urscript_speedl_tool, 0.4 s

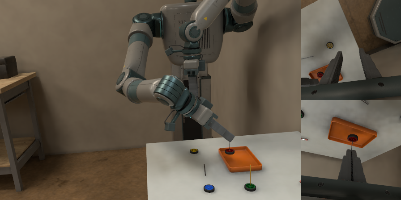R 218 365 830, 70 68 22, -29 -1 96, 1. L 140 303 1013, 1 100 0, 24 0 97, 44. Camera 458, -2 27 96, 100 8 0

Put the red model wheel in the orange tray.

speedl(in_tool([0.011, -0.004, 0.063, 0.00, 0.00, 0.00]), a=5) # right
rq_move(255) # right
speedl(in_tool([0.000, 0.000, 0.000, 0.00, 0.00, 0.00]), a=5) # left
rq_move(168) # left
